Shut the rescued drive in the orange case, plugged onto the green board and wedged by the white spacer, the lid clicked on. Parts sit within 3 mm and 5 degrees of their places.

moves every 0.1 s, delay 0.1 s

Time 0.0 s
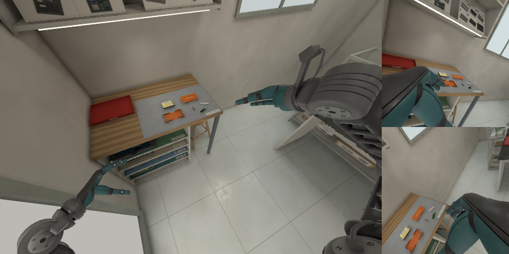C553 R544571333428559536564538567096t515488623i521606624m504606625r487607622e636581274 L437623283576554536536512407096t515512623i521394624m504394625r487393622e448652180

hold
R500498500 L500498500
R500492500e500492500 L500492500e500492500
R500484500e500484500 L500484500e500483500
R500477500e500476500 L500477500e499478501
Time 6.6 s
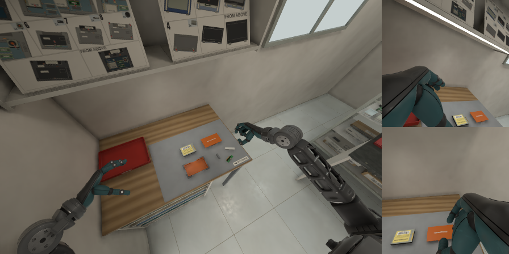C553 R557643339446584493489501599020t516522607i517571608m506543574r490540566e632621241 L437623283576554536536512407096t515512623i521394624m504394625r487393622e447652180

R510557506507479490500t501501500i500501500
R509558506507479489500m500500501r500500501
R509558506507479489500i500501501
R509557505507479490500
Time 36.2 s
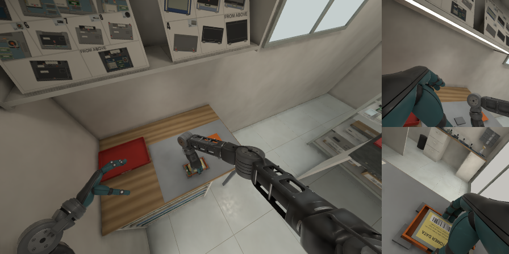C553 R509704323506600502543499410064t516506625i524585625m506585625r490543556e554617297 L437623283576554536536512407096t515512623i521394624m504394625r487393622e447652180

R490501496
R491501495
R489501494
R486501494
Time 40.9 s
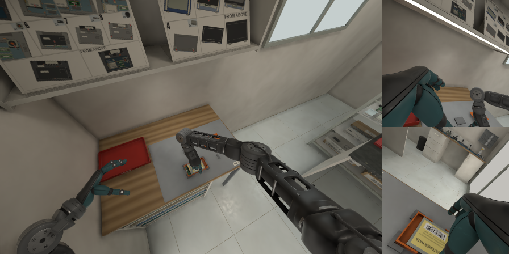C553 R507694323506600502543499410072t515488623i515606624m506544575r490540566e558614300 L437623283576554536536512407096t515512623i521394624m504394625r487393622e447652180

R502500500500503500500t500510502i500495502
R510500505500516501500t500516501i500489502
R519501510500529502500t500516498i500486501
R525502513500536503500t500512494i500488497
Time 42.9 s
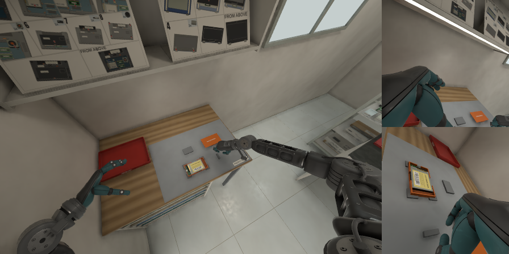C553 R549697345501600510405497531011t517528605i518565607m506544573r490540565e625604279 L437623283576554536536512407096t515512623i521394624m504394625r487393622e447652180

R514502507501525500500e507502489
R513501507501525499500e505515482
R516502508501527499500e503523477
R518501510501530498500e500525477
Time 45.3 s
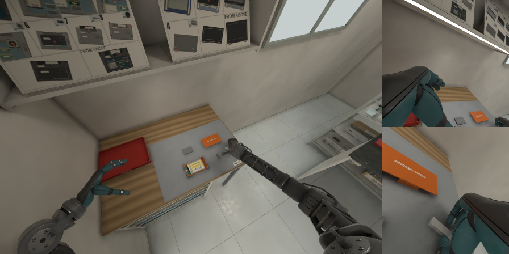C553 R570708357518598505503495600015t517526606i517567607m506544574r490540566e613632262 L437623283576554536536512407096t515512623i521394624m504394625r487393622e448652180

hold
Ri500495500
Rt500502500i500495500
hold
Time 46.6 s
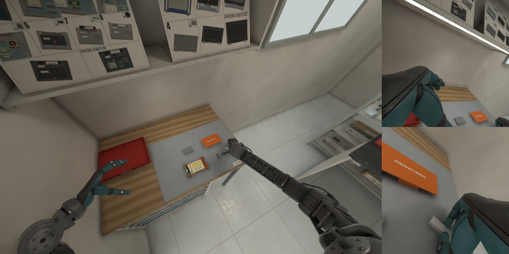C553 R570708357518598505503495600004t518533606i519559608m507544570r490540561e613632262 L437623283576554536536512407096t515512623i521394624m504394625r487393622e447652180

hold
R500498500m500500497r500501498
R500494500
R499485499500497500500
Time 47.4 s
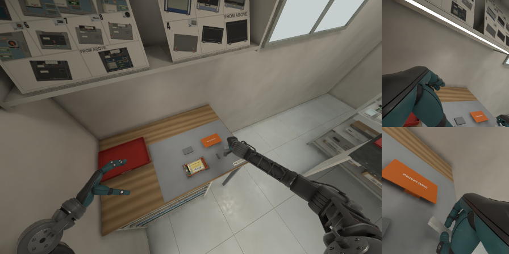C553 R565700355517598508485495599004t518533606i519559608m507545564r490542557e619627263 L437623283576554536536512407096t515512623i521394624m504394625r487393622e447652180

R469499482500464501500
R469500483500463501500
R468500483500462501500
R469500483499463500500
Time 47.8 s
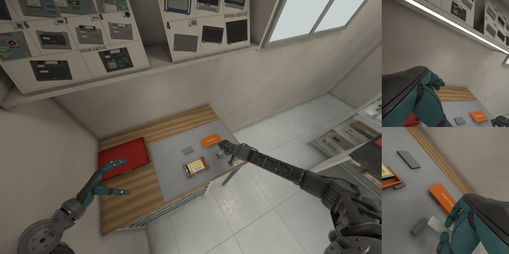C553 R552699348511598515437495577004t518533606i519559608m507545564r490542557e625618266 L437623283576554536536512407096t515512623i521394624m504394625r487393622e447652180

R471499485499465500500
R474499487500468501500
R477500488500471501500e492482524
R479500488500472500500e489488521
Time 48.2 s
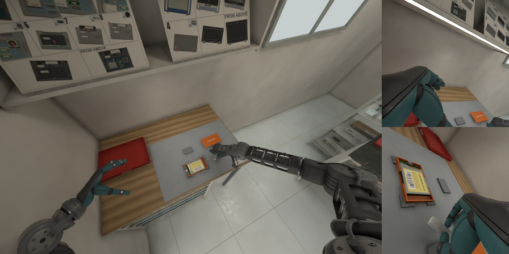C553 R540699341502598518407495538004t518533606i519559608m507545564r490542557e624609276 L437623283576554536536512407096t515512623i521394624m504394625r487393622e447652180

R477499489500472500500
R474500487499470501500
R472500485499467501500
R470499485500465501500
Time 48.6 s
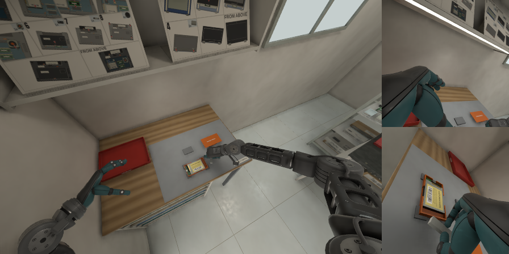C553 R530700335494598517400495496004t518533606i519559608m507545564r490542557e619608283 L437623283576554536536512407096t515512623i521394624m504394625r487393622e448652180

R474502488500469500500
R483508492500480500500
R492510496500490500500
R498506498
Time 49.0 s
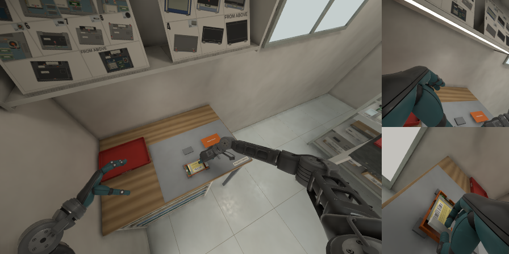C553 R520702330488598513409494459004t518533606i519559608m507545564r490542557e609615286 L437623283576554536536512407096t515512623i521394624m504394625r487393622e448652179

hold
hold
hold
R499504501497500504500
R499508502495500508500
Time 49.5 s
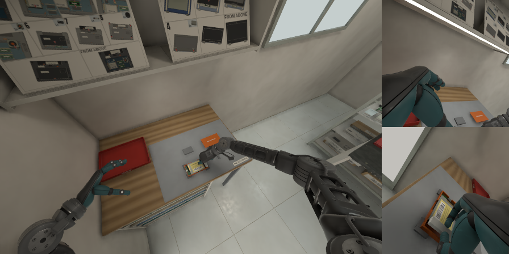C553 R520703330488598513410494458004t518533606i519559608m507545564r490542557e607616286 L437623283576554536536512407096t515512623i521394624m504394625r487393622e448652180

R499509501496500506500
R500506500
R501503501
R502501501501501499500
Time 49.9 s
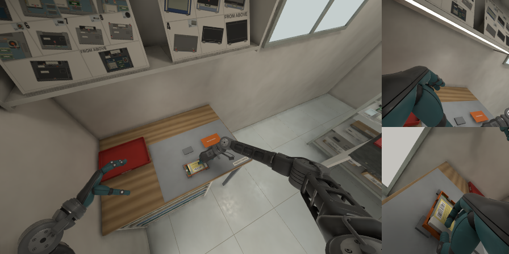C553 R519706330480598508410486458004t518533606i519559608m507545564r490542557e605619285 L437623283576554536536512407096t515512623i521394624m504394625r487393622e448652180

R501502500503501495500
R500503499504500491500
R499502499503500493500
R499502500501500497500
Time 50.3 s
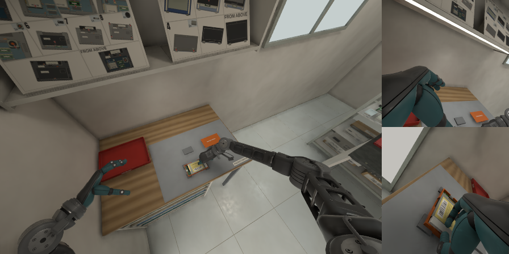C553 R520706331487599512409493458004t518533606i518559608m507545564r490542557e605618286 L437623283576554536536512407096t515512623i521394624m504394625r487393622e448652179

hold
hold
Ri500496498
Rt500501500i500499500
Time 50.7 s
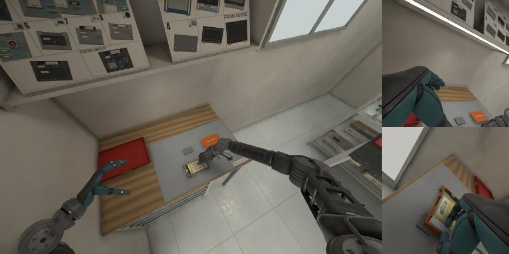C553 R520706331490599512409496458004t518533606i518559608m507545564r490542557e605618287 L437623283576554536536512407096t515512623i521394624m504394625r487393622e448652179

Rt500499500i500501500
Rt500496500i500503500
Rt500495502i500504500
R500501499t500496501
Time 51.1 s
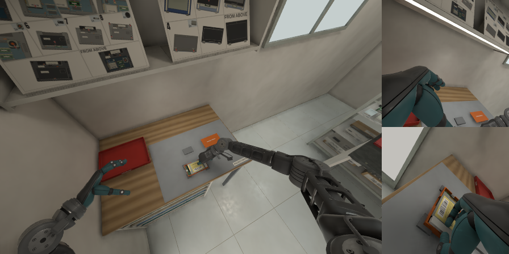C553 R520707331490599512409496458006t518531606i518560608m507545564r490542557e605618287 L437623283576554536536512407096t515512623i521394624m504394625r487393622e448652179

Ri500503501
hold
R501500500t500498500
R501492500t500498500e504493503
R499482502t500501500
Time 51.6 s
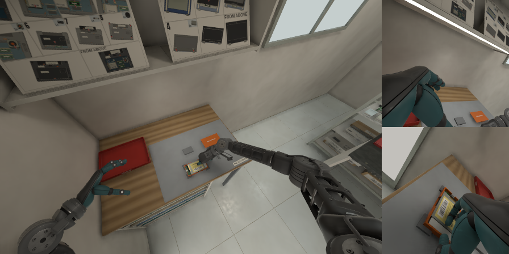C553 R520706331490599512409496458011t518529606i518564608m507545564r490542557e605618287 L437623283576554536536512407096t515512623i521394624m504394625r487393622e448652179

R497476506i499501499m500499504r500499503
R496478507m500500506r500499505
R497486504m500500506r500499506
Rm500500505r500499505
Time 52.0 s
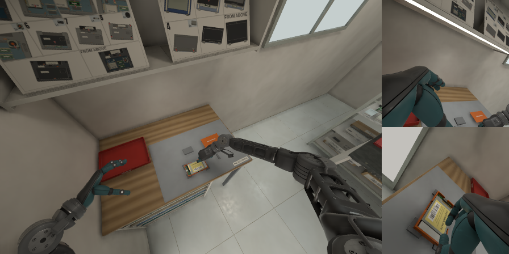C553 R519698332490599513409496458010t518529606i518564608m507544568r490541560e607614289 L437623283576554536536512407096t515512623i521394624m504394625r487393622e448652179

Rm500499504r500499504
hold
Ri500500501
Rt500497504i500503505m499500505
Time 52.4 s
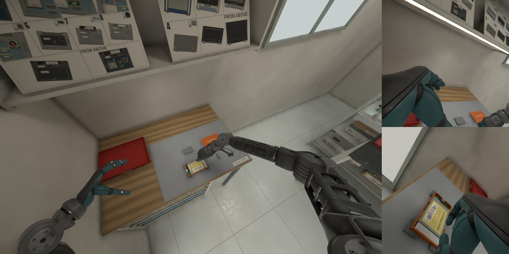C553 R519697333490599512409496458010t518530606i518565607m507543573r490540566e607613289 L437623283576554536536512407096t515512623i521394624m504394625r487393622e448652179

Rt500486514i499515515m499505523
Rt500473518i502531517m498528544
Rt500468513i506532511m499552544
Rt499472504i505524502m500555528
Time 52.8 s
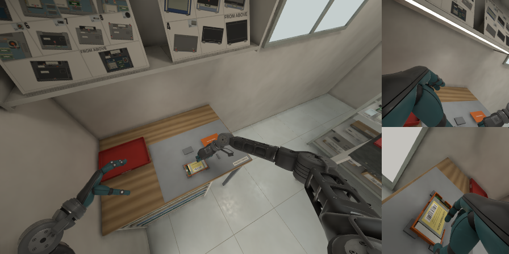C553 R519697333490599512409496458047t518510623i517589626m504556609r490540566e607613289 L437623283576554536536512407096t515512623i521394624m504394625r487393622e448652179

Rt497484499i505511498m503533508
Rt497492498m502517500
hold
R501500503500502500500t499504501i500495501m500499500
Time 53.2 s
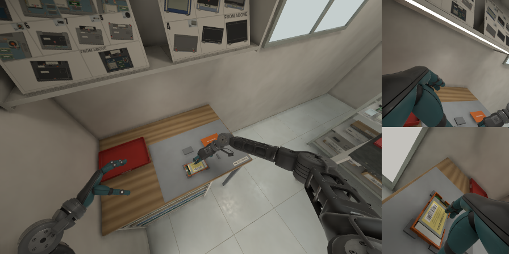C553 R519697333490599512409496458096t515488623i524606624m506603625r490540566e607613289 L437623283576554536536512407096t515512623i521394624m504394625r487393622e448652179

R508499514498514500500t500504501i500495501
R515498527497527500500t500505501i500496501
R520498533496534501500t500507501i500498500
R519499534496535501500t500501500i500499500
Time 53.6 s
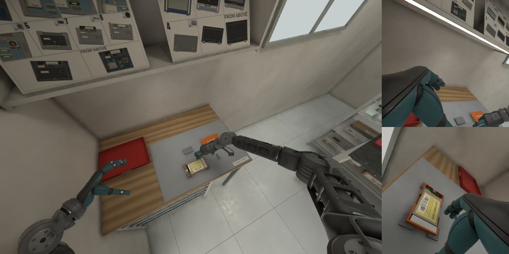C553 R523696341493599512401495484093t515493624i524601625m506601625r490540566e609612288 L437623283576554536536512407096t515512623i521394624m504394625r487393622e448652180

R519499533496535501500e508490502
R518498534496535501500i500501500
R519498534496535500500
R518498533496535500500
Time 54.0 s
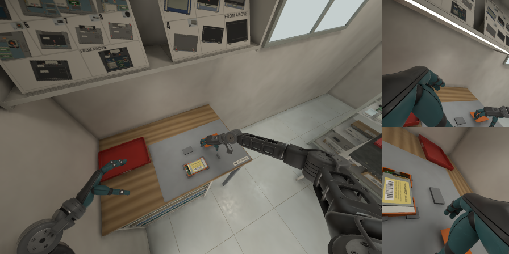C553 R531695355497600508407495535092t515494624i524600625m506600625r490540566e612608288 L437622283576554536536512407096t515512623i521394624m504394625r487393622e447652180

R518498533496535501500
R519498534496535501500
R519498534496535500500
R518499532497533500500
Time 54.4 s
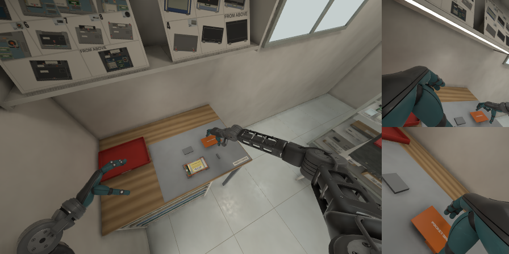C553 R539694369499600502436498577092t515494624i524600626m506600625r490540566e611608290 L437622283576554536536512407096t515512623i521394624m504394625r487393622e447652180

R511500520498521500500
hold
hold
hold
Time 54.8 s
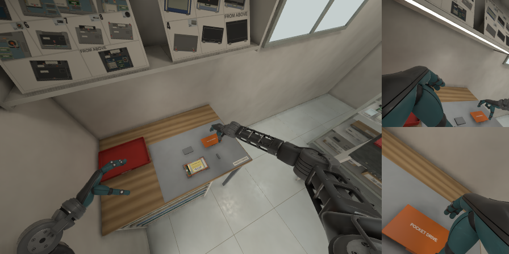C553 R543694376500600500457500591092t515494624i524600626m506600625r490540566e607611290 L437622283576554536536512407096t515512623i521394624m504394625r487393622e447652180

hold
R490507495
R482514491
R483517492
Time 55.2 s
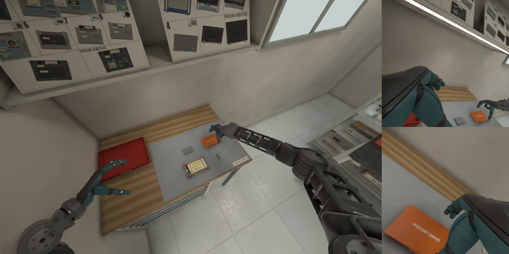C553 R540696375500600500457500590092t515494624i524600626m506600625r490540566e606611290 L437622283576554536536512407096t515512623i521394624m504394625r487393622e447652180

R492515496
R498513499
R500512500
hold
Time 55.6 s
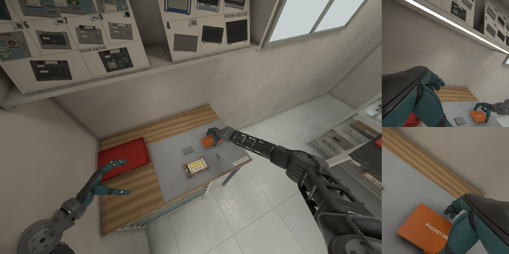C553 R537702373500600500457500590092t515494624i524600626m506600625r490540566e602615290 L437622283576554536536512407096t515512623i521394624m504394625r487393622e447652180

R500502499
R501500500
Rt500506500i500495500m500495500
hold
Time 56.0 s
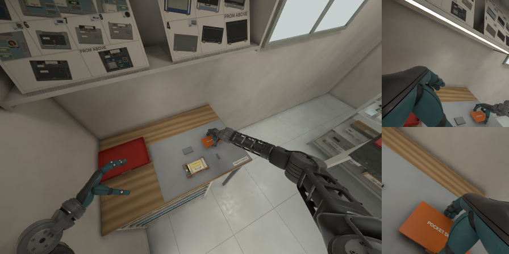C553 R537704373500600500457500590092t515494624i524600626m506600625r490540566e602616290 L437622283576554536536512407096t515512623i521394624m504394625r487393622e447652180

Rm500495500
Rt500505500i500496500m500495500
Rt500505500i500496500m500495500
Rt500505500i500496500m500495500
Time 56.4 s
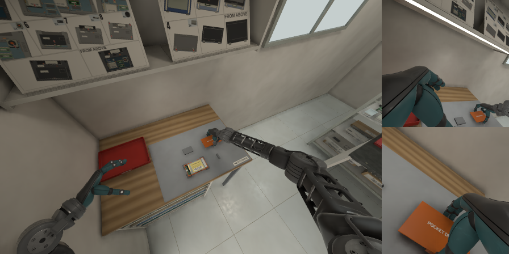C553 R537704373500600500457500590078t515501624i523594626m506593625r490540566e602616290 L437622283576554536536512407096t515512623i521394624m504394625r487393622e447652180

Rt499500500i500496500m501500500
Rt500508500i500498500m500497499
Rt501523499i500491500m500490499r500501498
Rt502538496i499485500m499483498r500500497
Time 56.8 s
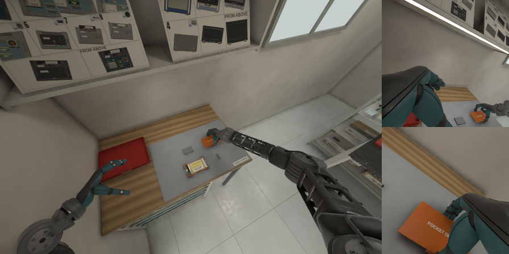C553 R537704373500600500457500590074t515503624i524591625m506592625r490540566e602616290 L437622283576554536536512407096t515512623i521394624m504394625r487393622e447652180

Rt503539494i499481500m500481497
Rt503540493i499479499m500479497r500500497
Rr500500497
Rt502539493m499478497
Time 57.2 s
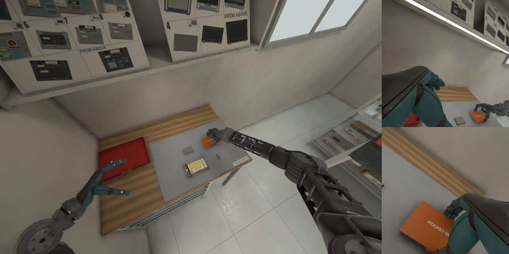C553 R537704373500600500457500590071t515505625i524591625m507591625r490540562e602616290 L437622283576554536536512407096t515512623i521394624m504394625r487393622e447652180

Rr500500497
R500498500
R498487497
R494477490m500479497r500501498
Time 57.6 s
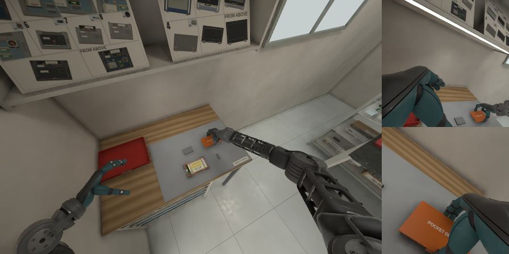C553 R537703373500600500457500590071t515505625i524591625m506591625r490540559e602616290 L437622283576554536536512407096t515512623i521394624m504394625r487393622e447652180

R484480474500501499500
R475491459
R469498449r500501499e508505490
R469498448
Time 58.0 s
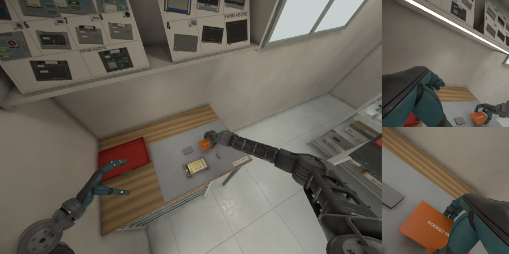C553 R529696360501600500458500591071t515505625i524591625m507591625r490541557e607615287 L437622283576554536536512407096t515512623i521394624m504394625r487393622e447652180

R469498449
R468499448t503540493r500501499
R468499448
R471499452500501500500
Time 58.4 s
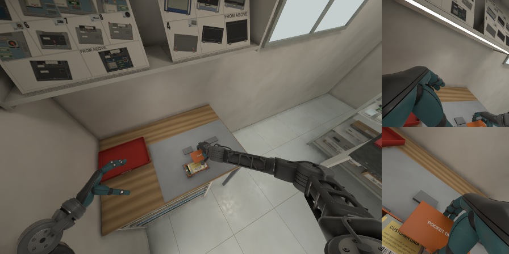C553 R516695338501600500458500591071t515505625i524591625m507591625r490543556e608620283 L437623283576554536536512407096t515512623i521394624m504394625r487393622e447652180

R480505467
R489510483
R497508495
Re499498502
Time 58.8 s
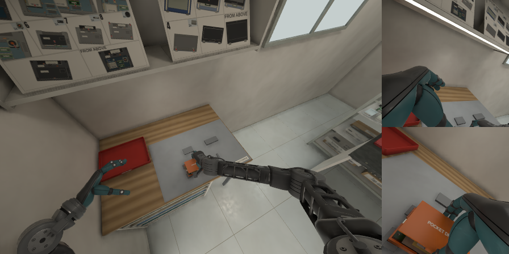C553 R509698325501600501459500591071t516505625i524591625m507591625r490543556e604626279 L437623283576554536536512407096t515512623i521394624m504394625r487393622e447652180

R500500500
hold
R500501499
R499505496499500501500
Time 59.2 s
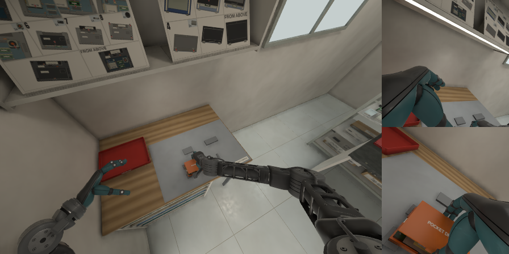C553 R509698325501600501459500591071t516505625i524591625m507591625r490543556e604626280 L437623283576554536536512407096t515512623i521394624m504394625r487393622e448652180

R498509494
R499509495
R500507498
R500506500
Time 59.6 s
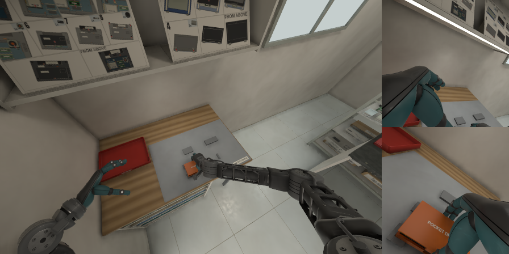C553 R508701323500600500459500591071t516505625i524591625m507591625r490543556e604627279 L437623283576554536536512407096t515512623i521394624m504394625r487393622e448652180

R500506500
R500504500
R500502500
hold
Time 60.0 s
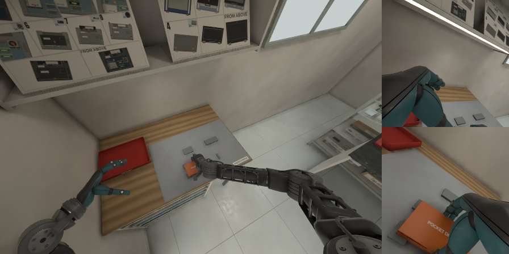C553 R508704323500600500459500591071t516505625i524591625m507591625r490543556e603628278 L437623283576554536536512407096t515512623i521394624m504394625r487393622e448652180

hold
R500502500
R500504500
R500506500
R500507500
R501509500
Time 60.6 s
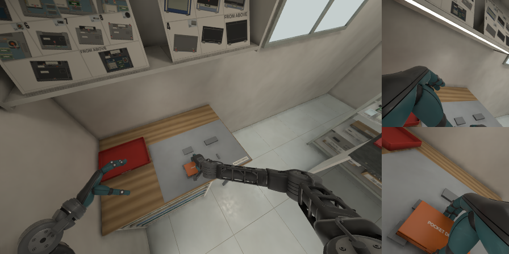C553 R508704323500600500459500591071t515504625i524590625m507590625r490543556e603628278 L437623283576554536536512407096t515512623i521394624m504394625r487393622e448652179

R501511499
hold
hold
R501507499
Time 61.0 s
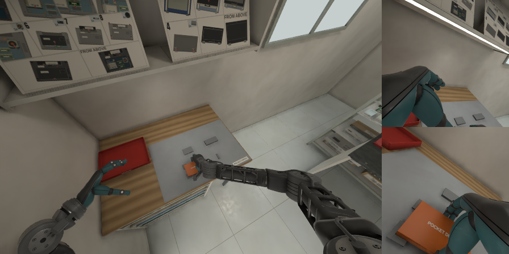C553 R508705324499600500459500591071t515503624i524589625m507589625r490543556e602628278 L437623283576554536536512407096t515512623i521394624m504394625r487393622e448652179

R501505499
R501503499
R501500499
R501498499
R501497499
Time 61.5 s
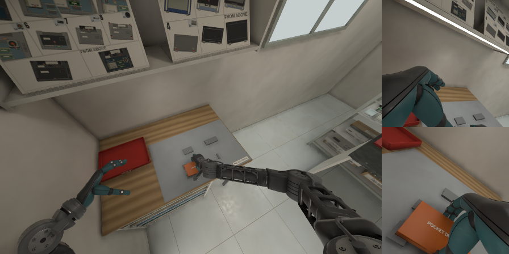C553 R508704324500600500459500591071t515504624i524589625m507590625r490543556e603628278 L437623283576554536536512407096t515512623i521394624m504394625r487393622e448652180

R500497500
R500498500
hold
hold
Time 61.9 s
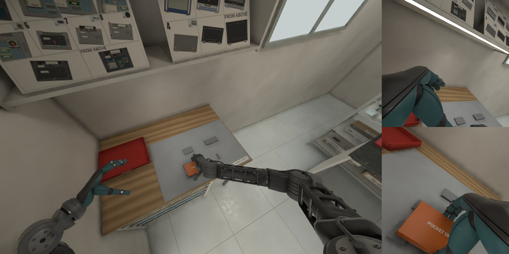C553 R508703323500600500459500591071t515504624i524589625m507590625r490543556e603628278 L437623283576554536536512407096t515512623i521394624m504394625r487393622e447652180

R500501500
R500503500t502532497i499486500m499485498
Rt500511500i500495500m500495500
R500501500t500499500i500501500m500501500
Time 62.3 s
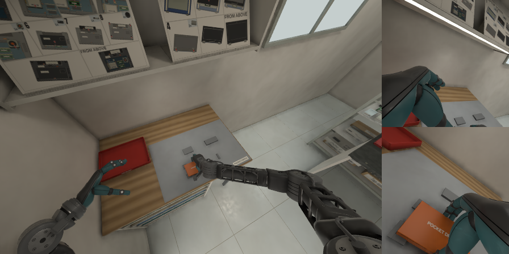C553 R508704323500600500459500591071t515503624i524590625m507590625r490543556e603628278 L437623283576554536536512407096t515512623i521394624m504394625r487393622e448652180

Rt500497500i500503500m500503500
Rt500495500i500505500m500505500
Rt500491500i500509500m500510500r500498504
Rt500494500i500506500m500506500r500499505
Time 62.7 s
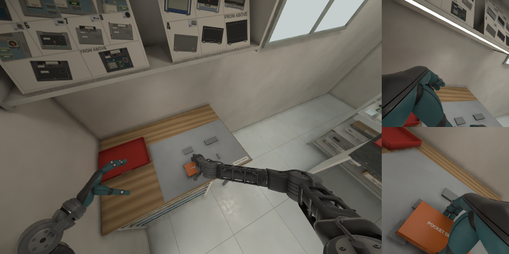C553 R508704323500600500459500591081t515499624i524594625m507594625r490543556e603628278 L437623283576554536536512407096t515512623i521394624m504394625r487393622e448652180

Rt500498500r500499505
R500497500i499499500r500499506
R500484500r500499505
R501471499r500499504
